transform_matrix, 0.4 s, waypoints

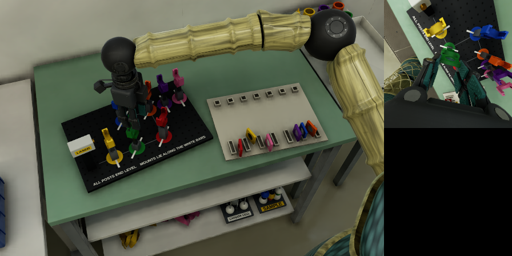R 739 184 989, -1 -1 -100, 68 -73 0, 40. Camera 82 354 1849, 51 -27 -81, -49 -87 -1
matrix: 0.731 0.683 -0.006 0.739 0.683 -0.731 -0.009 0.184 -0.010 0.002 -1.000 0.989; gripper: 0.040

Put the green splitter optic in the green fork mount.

matrix: 0.730 0.684 -0.007 0.739 0.684 -0.730 -0.008 0.183 -0.011 0.001 -1.000 0.981; gripper: 0.037
